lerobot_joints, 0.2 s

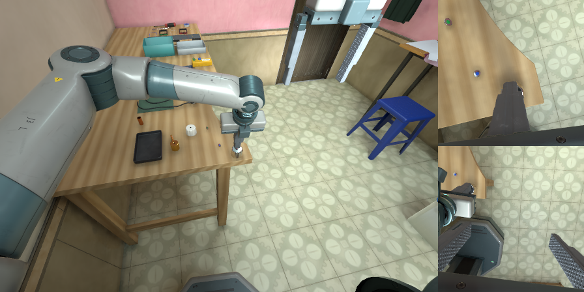R joints 128 48 -105 105 -62 97 -125, 534 -284 1102, 0 0 -100, 0 -100 0, 128. L joints 94 0 -102 94 78 -79 96, 583 -122 826, 26 0 -96, 0 -100 0, 0. Torso joints 604. Camera 131 -10 1328, 67 -7 -74, -10 -99 0
{"right_j1.pos": 128.3, "right_j2.pos": 48.3, "right_j3.pos": -105.0, "right_j4.pos": 104.9, "right_j5.pos": -62.4, "right_j6.pos": 97.4, "right_j7.pos": -124.9, "right_grip.pos": 100, "left_j1.pos": 94.2, "left_j2.pos": 0.5, "left_j3.pos": -101.6, "left_j4.pos": 94.3, "left_j5.pos": 77.8, "left_j6.pos": -79.2, "left_j7.pos": 96.0, "left_grip.pos": 0, "t1.pos": 603.9}

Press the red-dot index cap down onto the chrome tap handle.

{"right_j1.pos": 128.3, "right_j2.pos": 48.3, "right_j3.pos": -105.0, "right_j4.pos": 104.8, "right_j5.pos": -62.3, "right_j6.pos": 97.5, "right_j7.pos": -125.0, "right_grip.pos": 100, "left_j1.pos": 94.4, "left_j2.pos": 0.5, "left_j3.pos": -101.5, "left_j4.pos": 94.4, "left_j5.pos": 78.1, "left_j6.pos": -79.4, "left_j7.pos": 96.0, "left_grip.pos": 0, "t1.pos": 603.2}
